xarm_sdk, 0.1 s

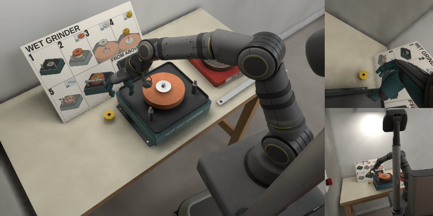R 468 331 133, -1 -1 -100, 44 90 -1, 47, tips 13 10 104, 20 70 106, 5 70 105. Base. Camera -126 464 881, 52 -25 -81, -42 -91 2
arm.set_servo_cartesian([467.6, 331.5, 133.2, -179.3, 0.0, 153.7])
arm.set_gripper_position(494)
arm.move_thumb(13.0, 10.4, 104.4)
arm.move_index(20.0, 70.2, 105.6)
arm.move_middle(5.3, 69.6, 105.0)
base.move(0.0, 0.0, 0.0)

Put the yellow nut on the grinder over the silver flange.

arm.set_servo_cartesian([474.9, 371.4, 92.2, -179.8, 0.0, 155.2])
arm.set_gripper_position(525)
arm.move_thumb(13.1, 8.1, 104.4)
arm.move_index(20.2, 70.7, 105.6)
arm.move_middle(5.3, 70.0, 105.1)
base.move(0.0, -0.1, 0.0)
